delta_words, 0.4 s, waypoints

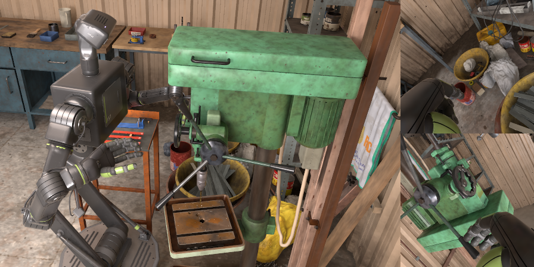R -154 626 832, 96 -27 -3, 6 12 99, 60, tips 15 9 124, 21 84 125, 4 84 125, -12 85 122, -27 87 109. L -28 1015 1723, 4 100 -6, -33 -4 -94, 72, tips 15 12 123, 15 -106 124, 7 -44 74, -10 -40 66, -22 -39 59. Base. Camera 1864, 2 54 84, 100 -4 0

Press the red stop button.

R right 1 tipaway 0 open 1t500500500i500500500m500499500r500499500l500500500 L right 122 down 15 near 103 tipnear 18 cw 10 tipright 14 close 1t500500501i501501500m500500500r500500500l500500500 B500500500
